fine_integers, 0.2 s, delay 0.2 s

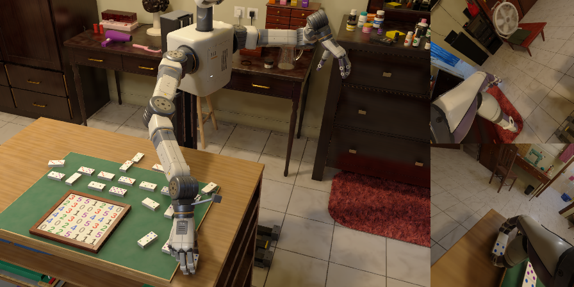R 602 -754 836, 17 7 -98, 46 -89 2, 58, tips 15 10 124, 24 83 126, 6 82 126, -9 40 66, -21 39 60. L 569 214 1110, 0 0 -100, -100 0 0, 96, tips 15 12 123, 21 -106 124, 4 -106 125, -13 -107 122, -28 -104 102. Base. Camera 1151 -1399 1814, -50 67 -55, 80 60 2
60205,-75430,83642,-30165,-7356,-2874,5786,1535,989,12438,2383,8310,12555,601,8240,12552,-944,3979,6569,-2100,3856,5970,56878,21422,111025,-22215,22214,-9,9600,1503,1196,12310,2112,-10564,12424,400,-10618,12530,-1256,-10692,12153,-2815,-10436,10223,0,0,0

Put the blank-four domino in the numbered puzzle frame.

60234,-75435,85452,-30164,-7355,-2862,4199,1587,1891,12386,2332,8036,12511,601,7828,12497,-946,3983,6417,-2100,3906,5820,56925,21409,111005,-22216,22212,-8,9600,1501,1195,12310,2112,-10563,12425,400,-10616,12531,-1258,-10692,12153,-2816,-10435,10223,0,4,-1
